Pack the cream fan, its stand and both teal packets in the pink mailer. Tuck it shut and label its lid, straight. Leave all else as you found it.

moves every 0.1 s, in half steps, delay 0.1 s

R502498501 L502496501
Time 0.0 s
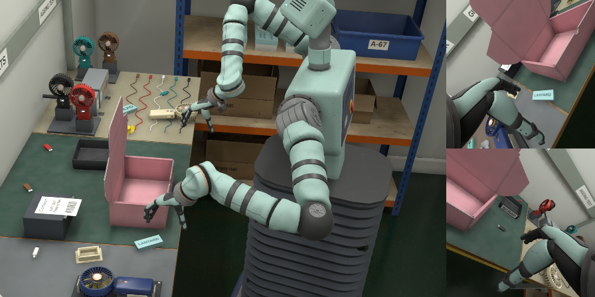C532 R498755681500600500405500532081t513490603i518589604m503590605e530662729 L481762565500600500595500468080t513510603i518411604m503411605e570723527

R504498501498500499500
R509500497493504496500
R516506490486510491500e498506506
R524512483475518486500e498508506
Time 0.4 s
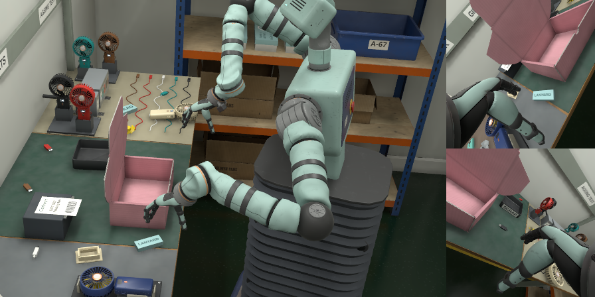C532 R500757679505600492407507536081t513490603i518589604m503590605e530663730 L481761565500600500595500468080t513510603i518411604m503411605e570723527

R534514471467526479500e497512510
R542514461457534472500e497516516
R547510450446544464500e497522522
R550500440440554456500e497528529
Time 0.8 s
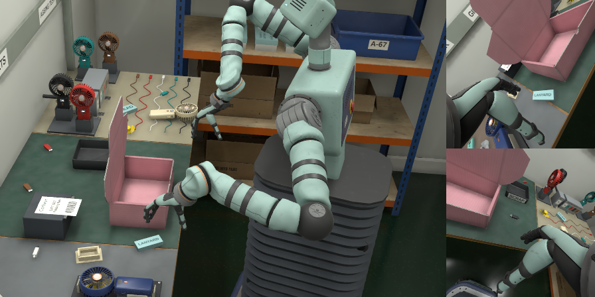C532 R508760670518590461422537551081t513490603i518589604m503590605e529666734 L481761565500600500595500468080t513510603i518411604m503411605e570723527

R549488432435564448500e500530534
R543472423429576440500e499536537
R530452419423586432500e501542542
R512432422420594422500e504538539
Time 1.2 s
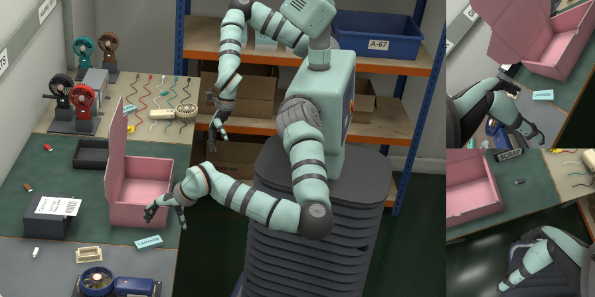C532 R517753652512548413481587545081t513490603i518589604m503590605e529673741 L481762565500600500595500468080t513510603i518411604m503411605e570724527

R488418433418600413500e506540540
R461406452417606405500e509548545
R432402476413610395500
R406404506408610391500
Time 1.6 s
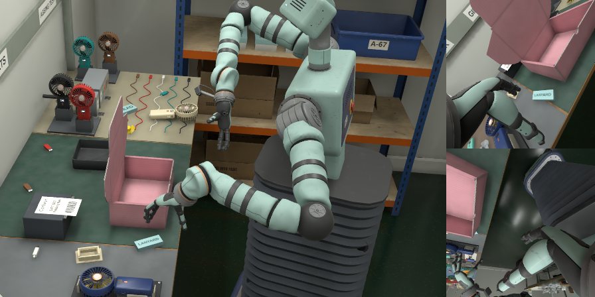C532 R503730641443500418560568459081t513490603i518589604m503590605e531681750 L481761565500600500595500468080t513510603i518411604m503411605e570723527

R387414540405610390500
R376434574400610391500e521554546
R375458610396610398500e523552541
R387482639397610407500e525548539
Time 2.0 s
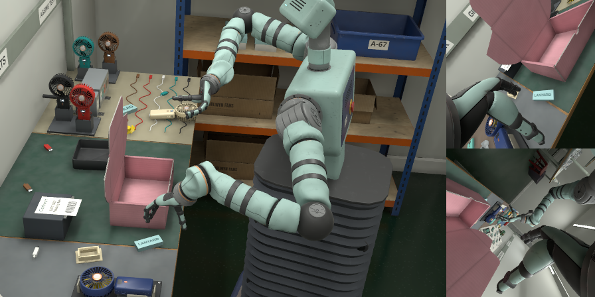C532 R475719661406527479513472405081t513490603i518589604m503590605e535691759 L481761565500600500595500468080t513510603i518411604m503411605e570723527

R406508659399610416500e527544536
R434534670405608428500e527542534
R465550671414606439500e528538530
R492560665424604447500e527534527
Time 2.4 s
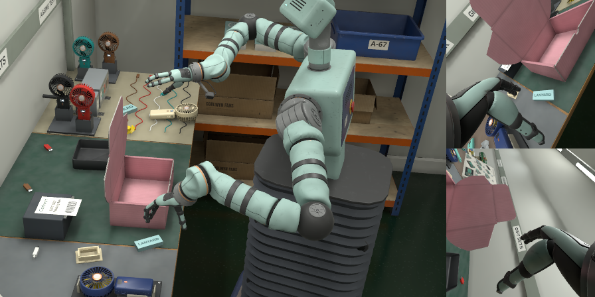C532 R463727694427568510436438455081t513490603i518589604m503590605e542699767 L481762565500600500595500468080t513510603i518411604m503411605e570723527

R517560652439600455500e526530523
R536560637451592463500e525528520
R548552620462584469500e524522518
R554544601470574474500
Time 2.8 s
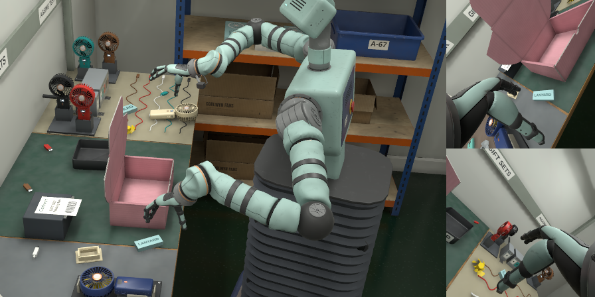C532 R470741724462591516415458532081t513490603i518589604m503590605e548705772 L481762565500600500595500468080t513510603i518411604m503411605e570723527

R555536584479564479500
R552528569487552481500
R545518556492542485500e514512509
R537512543495534490500e511514506
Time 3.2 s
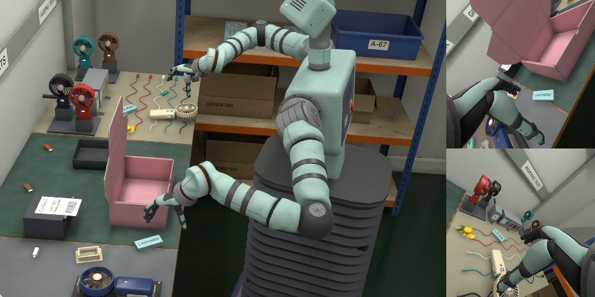C532 R481748739481597516431475568081t513490603i518589604m503590605e552708775 L481761565500600500595500468080t513510603i518411604m503411605e570723527

R528508532496524492500e508512502
R519504521500516494500
R511500512
R505498504
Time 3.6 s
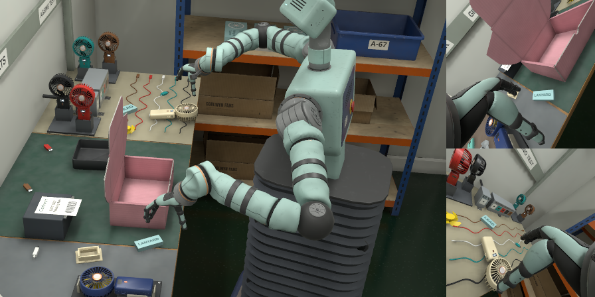C532 R486750744487598517439479577081t513490603i518589604m503590605e554709776 L481761565500600500595500468080t513510603i518411604m503411605e570723527

hold
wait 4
R504494501
hold
hold
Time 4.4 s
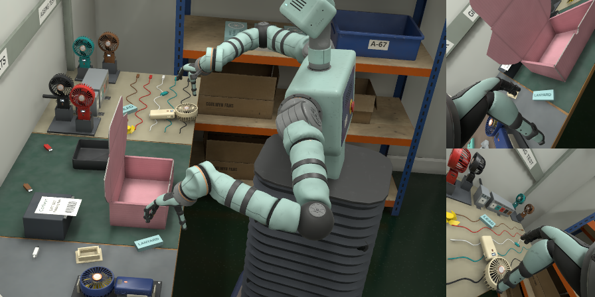C532 R486749744487598517439479577081t513490603i518589604m503590605e554709776 L481761565500600500595500468080t513510603i518411604m503411605e570723527

hold
L477500499497514503500t500495501i500505501m500505500
L453502498496528505500t500490501i500510501m500511500
L444502497496532505500t500492501i500512501m500512500
L444502497494532506500t500494500i500505500m500505500
